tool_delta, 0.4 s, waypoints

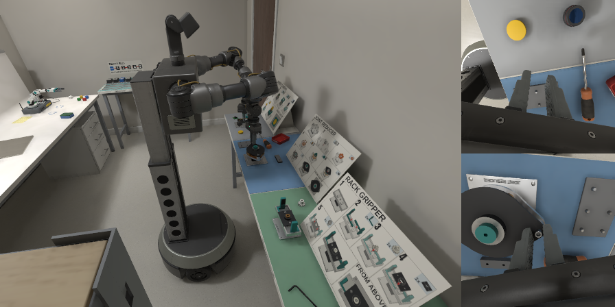R 109 728 1237, 0 100 0, -43 0 90, 16. L 82 702 1460, 0 100 0, 97 0 -26, 22. Base. Camera 818, -2 55 84, 100 4 0

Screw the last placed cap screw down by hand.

R500500500500500392500 L500500500 B500500500
